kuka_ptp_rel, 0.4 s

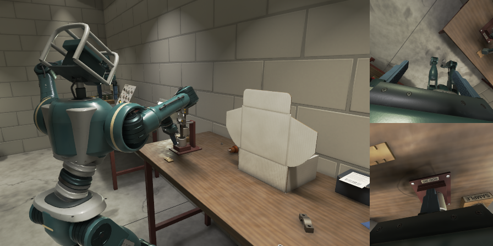R joints 106 16 -121 86 -93 69 -80, 552 -101 59, 30 -18 -94, 50 87 -1, 0. L joints 151 46 -122 99 131 -99 45, 389 243 343, 0 0 -100, 0 -100 0, 110. Torso joints 340. Base. Camera -564 -776 516, 85 46 -25, 47 -88 -2

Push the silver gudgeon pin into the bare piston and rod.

R: PTP_REL {A1 -0.31, A2 0.08, A3 0.05, A4 -1.25, A5 0.16, A6 -0.11, A7 -1.26}
R: GRIP(0.5)
